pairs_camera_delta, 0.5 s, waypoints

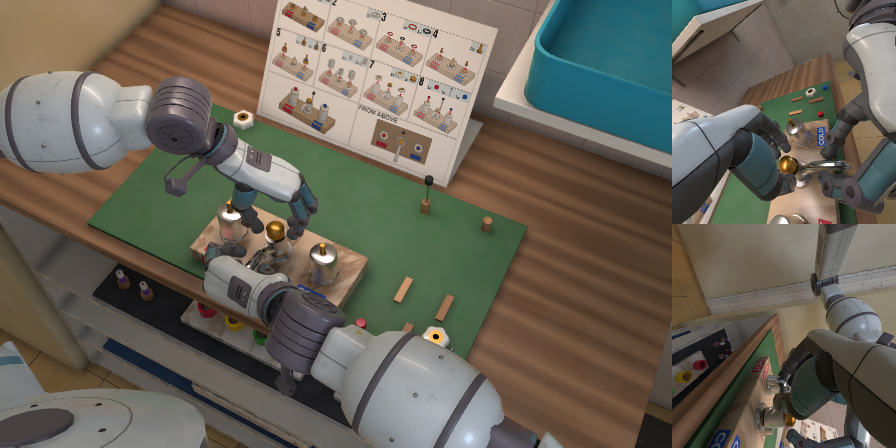R -135 67 1117, 9 -23 97, -95 -33 1, 22, tips 22 37 153, 30 79 155, 6 80 154. L -98 1 1153, 1 60 80, -100 0 2, 36, tips 21 -30 153, 34 -86 154, 9 -86 154. Base. Camera 1043, -1 -60 -80

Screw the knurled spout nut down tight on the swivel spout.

R: position x=+0 y=+0 z=+0 grip=-1 thumb thumb_x=+0 thumb_y=+0 thumb_z=+0 index index_x=+0 index_y=+0 index_z=+0 middle middle_x=+0 middle_y=+0 middle_z=+0 | L: position x=+0 y=+1 z=+1 rotation rx=-0.6 ry=-27.7 rz=-37.2 grip=+1 thumb thumb_x=+0 thumb_y=+0 thumb_z=+0 index index_x=+0 index_y=+0 index_z=+0 middle middle_x=+0 middle_y=+0 middle_z=+0 | base forward=+0 left=+0 turn_left=+0.0
